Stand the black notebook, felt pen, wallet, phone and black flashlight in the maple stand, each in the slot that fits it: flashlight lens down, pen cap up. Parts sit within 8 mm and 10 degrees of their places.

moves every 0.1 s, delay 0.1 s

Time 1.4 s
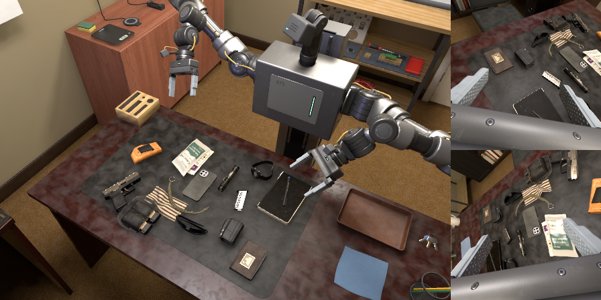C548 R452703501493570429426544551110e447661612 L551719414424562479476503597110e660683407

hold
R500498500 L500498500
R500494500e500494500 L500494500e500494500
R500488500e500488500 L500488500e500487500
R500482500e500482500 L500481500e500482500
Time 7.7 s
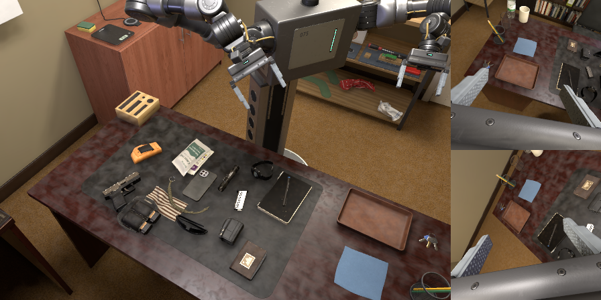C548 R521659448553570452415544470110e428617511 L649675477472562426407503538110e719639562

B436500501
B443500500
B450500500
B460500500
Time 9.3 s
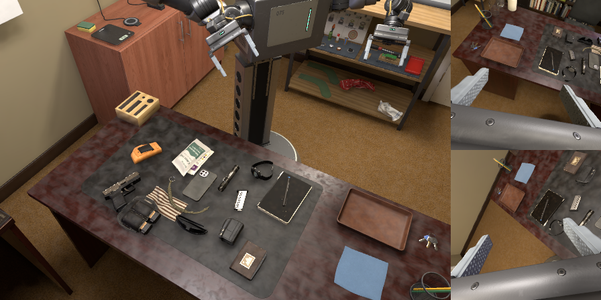C548 R505659484554570452416545471110e412617546 L634675514472562426407503537110e703639598

R493504487505505492500e493518493
R493507482506506490500e492523491
R493511478507508489500e492529487
R493516475509508487500e493535484
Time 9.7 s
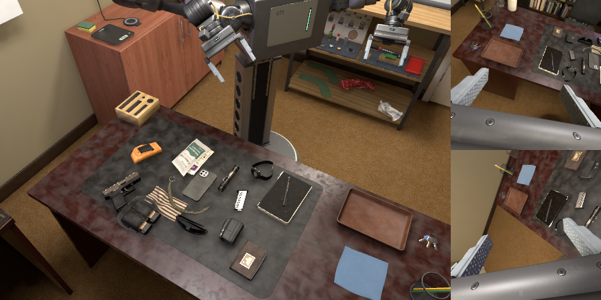C548 R502660479558567453419555480110e409625543 L633674514472562426407503537110e703639598

R494521473511508487500e494539480
R496527471512509487500e497542476
R501534470514509487500e502543472
R508540471515507488500e505546469
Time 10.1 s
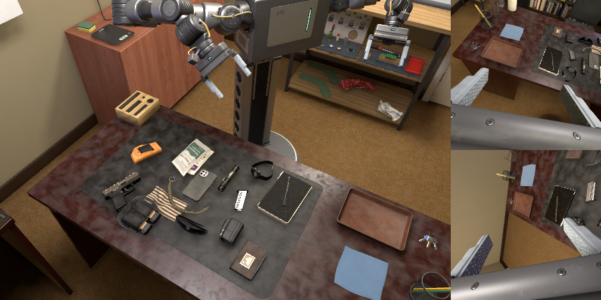C548 R500669468564562455430571498110e407641535 L633675514472562426407503537110e703639598

R515547472516506490500
R523554474517505492500e518546461 Le500501500
R531559478519504494500e524544458
R539560483518501497500e531539456
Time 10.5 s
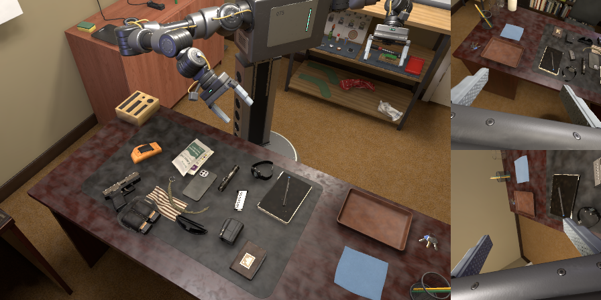C548 R505688456570561463443579522110e411660521 L633675514472562426407503537110e703639598

R545564489517500500500e538536455
R550563495516498504500e543530456
R553564501515497507500e549521455
R552560505512496510500e554514457
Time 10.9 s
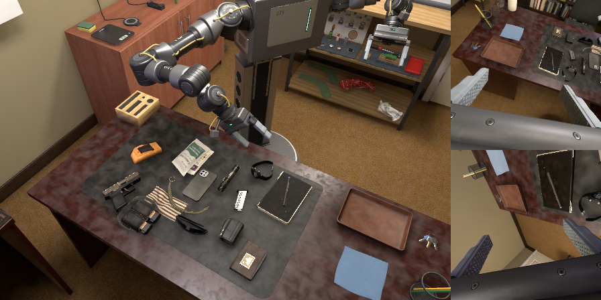C548 R523714451571567480444572541110e426675502 L633674514472562426407503537110e703639598

R549558508510495513500e557509460
R544553509507494516500e560502463
R536548508503493518500e562497467
R529543506500493519500e561490472
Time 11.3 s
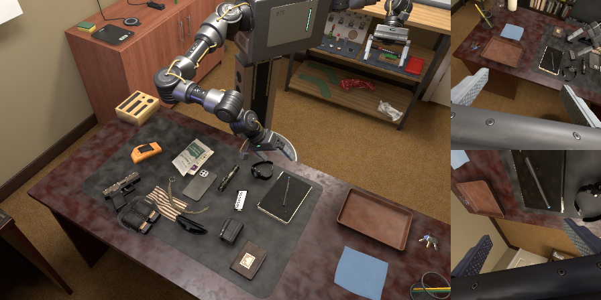C548 R544738453560580497430554546110e449679485 L634675514472562426407503537110e703639598

R520537501497494520500e559485477
R513529495495495520500e558481481
R507522490492495520500e555480486
R502515485490495519500e552480490
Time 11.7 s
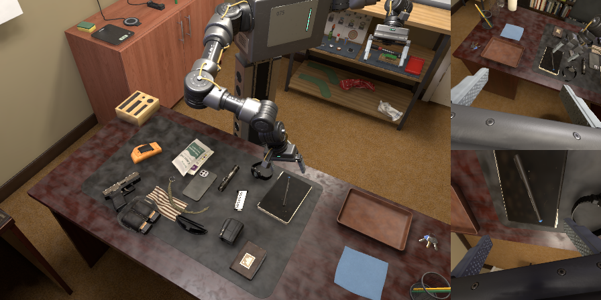C548 R553754453535594499414533538110e473674475 L634675514472562426407503537110e703639598

R499508481489496518500e547479494
R497502478489497516500e542478497
R496498477489497514500e537480499
R495494477489498513500e532483501
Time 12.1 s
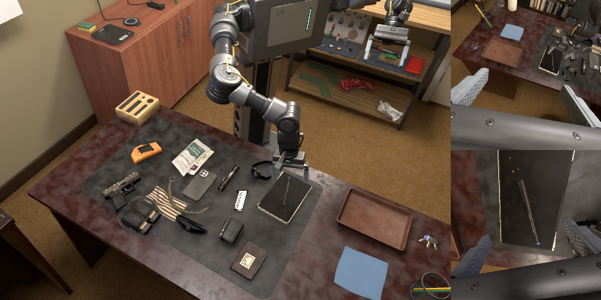C548 R553759446511599487405514529110e493666472 L634675514472562426407503537110e703639598

R495492480490498511500e526486502
R496491483492499508500e521488502
R497493487494499506500e515491502
R498494490496500504500e512492502
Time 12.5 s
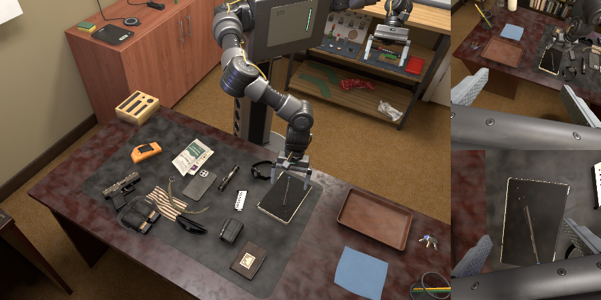C548 R551756437496596474403503525110e504659472 L634675514472562426407503537110e703639598

R499498496498500502500e506496501
Re501500500
R500500500
hold
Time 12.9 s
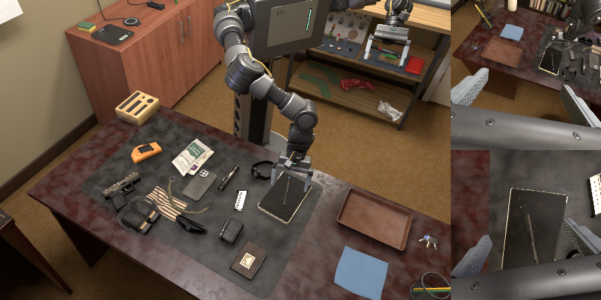C548 R551754435492595470403500525110e507657473 L634674514472562426407503537110e703639598

hold
R500505501500500500480
R500511501500500500460
R499515500
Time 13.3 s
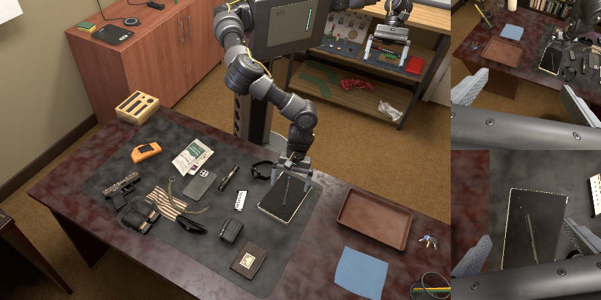C548 R551755435492595470403500525110e507658473 L634675514472562426407503537110e703639598

R499515500499499500460
R499515500499499500462
R500515501500500500460
R500516500500500500473
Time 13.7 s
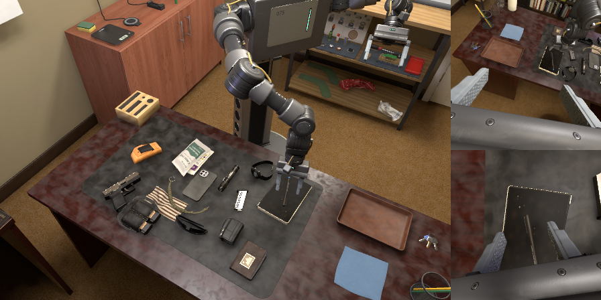C548 R550761435493595470403500524057e507662473 L634675514472562426407503537110e703639598

R500518500
R499523500
R500527500
R500524501
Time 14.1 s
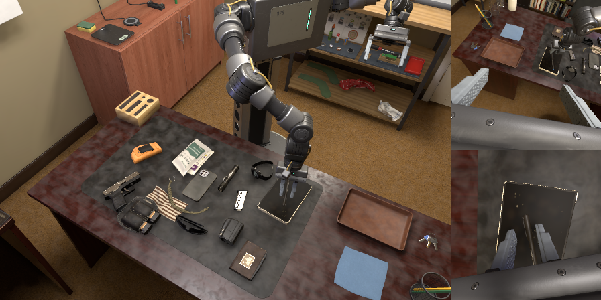C548 R550769435492595470403500524030e509668473 L634675514472562426407503537110e703639598

R500518501
R500509500
hold
hold
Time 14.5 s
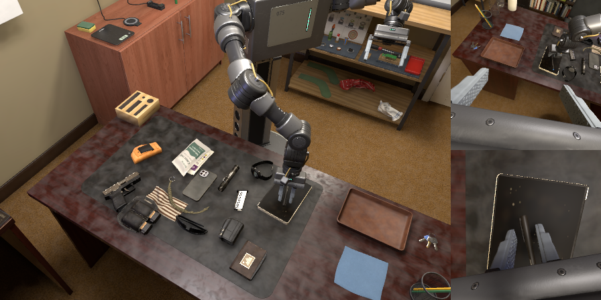C548 R550777435492595470403500524030e510674474 L634675514472562426407503537110e703639598

R500501500500500500470
hold
hold
hold
hold
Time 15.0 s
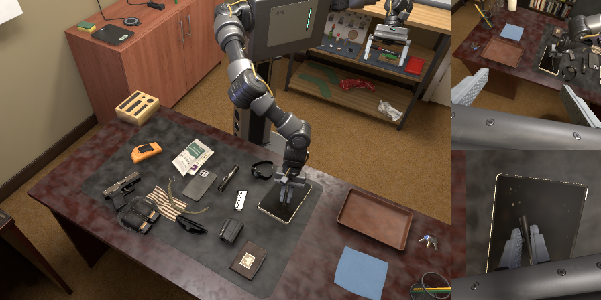C548 R550777435493595470403500524012e510674474 L633675514472562426407503537110e703639598

R500501500
hold
hold
R500490500
R500478500e498482497
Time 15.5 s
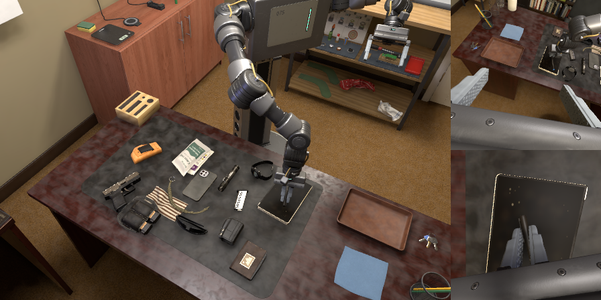C548 R550777435492595470403500524011e510674474 L634675514472562426407503537110e703639598

R500466499e494472497
R500462500
R500466500
R499476501
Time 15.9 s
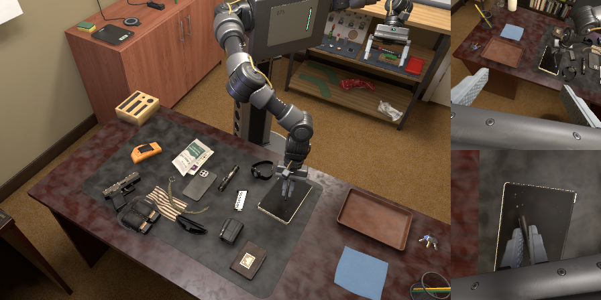C548 R551765435493595469403500524011e508664473 L634674514472562426407503537110e703639598

R500486500
hold
hold
hold
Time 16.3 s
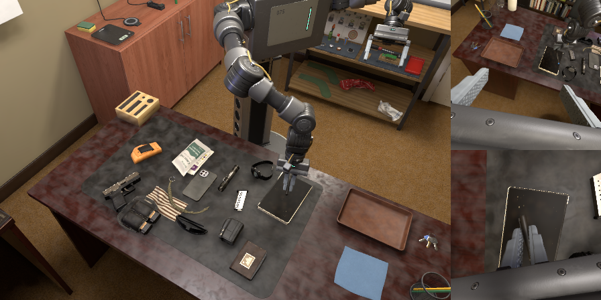C548 R550758435492595470403500524011e507660472 L634675514472562426407503537110e704639598

hold
B500500496
B500500490
B500500481
B500500473
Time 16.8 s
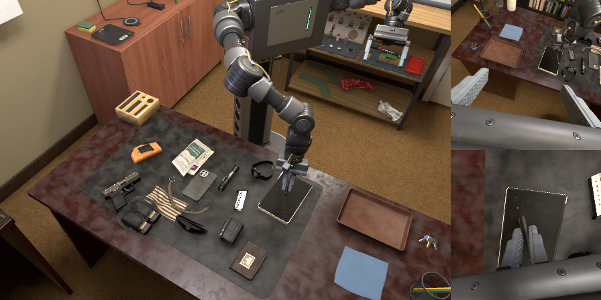C548 R549758435492595470403500525011e505660473 L633675513471562427408503538110e703639597

R498500499 L498500499 B500500465
B500500458
R498500500 B500500451
B500500444
